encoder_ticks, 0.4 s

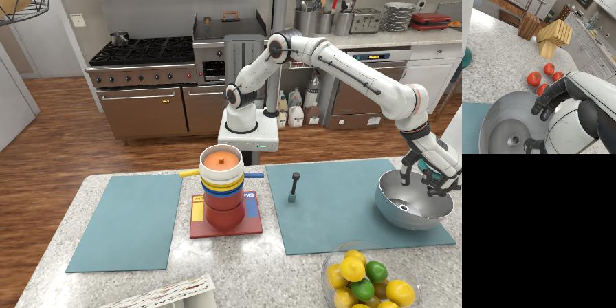R joints -43 36 66 6 52 -46, 577 573 1077, 0 1 -100, 42 91 1, 46, tips 21 33 176, 34 100 178, 9 100 178, -14 57 94, -30 56 84. Torso joints 529. Base. Camera 1152 64 1653, -76 -9 -64, -9 100 -3
1563,2456,2797,2111,2638,1527,46,21,33,176,34,100,178,9,100,178,-14,57,94,-30,56,84,529,0,0,2048

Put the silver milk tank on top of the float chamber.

1566,2461,2831,2142,2593,1517,46,21,33,176,34,100,178,9,100,178,-14,57,94,-30,56,84,529,0,0,2048
